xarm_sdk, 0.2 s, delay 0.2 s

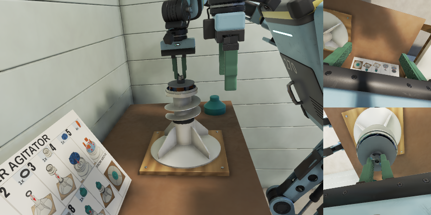R 464 -58 308, 0 0 -100, 100 -1 0, 17. L 341 265 380, 0 0 -100, 0 100 0, 110. Base. Camera 394 762 507, 17 -92 -36, -99 -14 -9
right.set_servo_cartesian([464.5, -57.8, 308.2, -179.7, -0.2, 89.4])
right.set_gripper_position(131)
left.set_servo_cartesian([341.3, 264.9, 379.8, -179.9, 0.0, -180.0])
left.set_gripper_position(850)
base.move(0.0, 0.0, 0.0)

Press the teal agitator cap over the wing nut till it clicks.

right.set_servo_cartesian([464.9, -57.9, 309.2, -179.7, -0.2, 89.0])
right.set_gripper_position(364)
left.set_servo_cartesian([341.6, 265.1, 380.0, -179.9, 0.0, -180.0])
base.move(0.1, -0.1, 0.0)
